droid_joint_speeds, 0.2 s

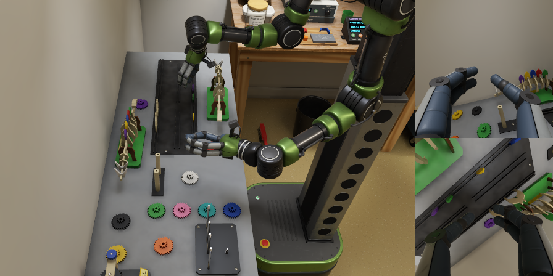R joints -13 8 95 -23 -112 -49, 535 -141 1015, 29 17 -94, 49 82 30, 32, tips 0 -25 146, 12 24 147, -12 24 147. L joints 32 -17 100 85 -71 -25, 525 280 1128, 99 -5 12, -1 -94 -34, 22, tips 0 20 145, 12 -19 147, -12 -19 147. Torso joints 830. Base. Camera 546 1059 1945, -6 -69 -72, -100 4 5

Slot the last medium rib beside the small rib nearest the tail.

[-0.12, 0.46, -0.74, -0.50, 0.41, -1.43, 0.75, 0.000, 0.000, 0.000, 0.000, 0.000, 0.000, 0.000, 0.000, 0.000, 0.00, -0.01, 0.01, 0.00, 0.00, 0.00, 0.83, 0.000, 0.000, 0.000, 0.000, 0.000, 0.000, 0.000, 0.000, 0.000, 0.000, 0.000, 0.000, 0.00]
